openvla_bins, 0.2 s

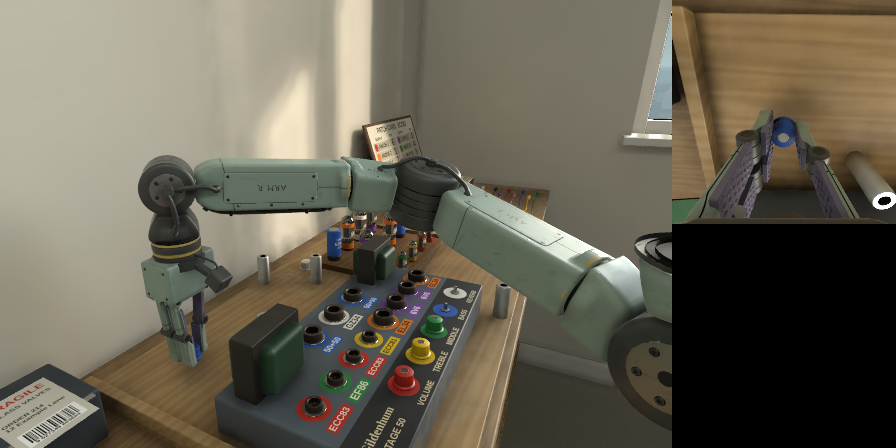R -216 181 625, 1 95 33, 47 -29 83, 21. Base. Camera 432, -1 -95 -32

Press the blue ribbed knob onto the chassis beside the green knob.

153 104 125 128 128 128 1 128 128 128
